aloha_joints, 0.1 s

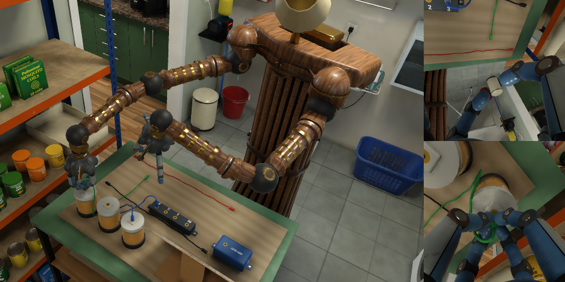R joints 23 84 -91 40 83 -85 94, 922 -308 185, 1 -6 -100, 24 -97 6, 7, tips 0 -14 178, 13 0 178, 0 12 179, -13 0 180. L joints 12 76 -64 84 92 -94 -135, 672 -156 361, -19 -43 -88, 92 -40 0, 28, tips 0 24 163, 146 0 157, 0 -24 163, -144 0 159. Torso joints 439. Base. Camera 1339 731 1364, -58 -50 -65, -71 69 11
[0.212, 1.321, -1.117, 1.459, 1.612, -1.635, -2.348, 0.14, 0.000, 0.024, 0.163, 0.146, 0.000, 0.157, 0.000, -0.024, 0.163, -0.144, 0.000, 0.159, 0.397, 1.468, -1.585, 0.698, 1.453, -1.485, 1.643, 0.03, 0.000, -0.014, 0.178, 0.013, 0.000, 0.178, 0.000, 0.012, 0.179, -0.013, 0.000, 0.180, 0.439, 0.000, 0.000, 0.000]

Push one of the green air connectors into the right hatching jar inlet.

[0.211, 1.321, -1.117, 1.457, 1.612, -1.635, -2.349, 0.14, 0.000, 0.024, 0.163, 0.146, 0.000, 0.158, 0.000, -0.024, 0.163, -0.147, 0.000, 0.156, 0.393, 1.458, -1.585, 0.690, 1.448, -1.477, 1.639, 0.00, 0.000, 0.012, 0.161, -0.021, 0.000, 0.151, 0.000, -0.026, 0.150, 0.027, 0.000, 0.149, 0.439, 0.000, 0.000, 0.000]
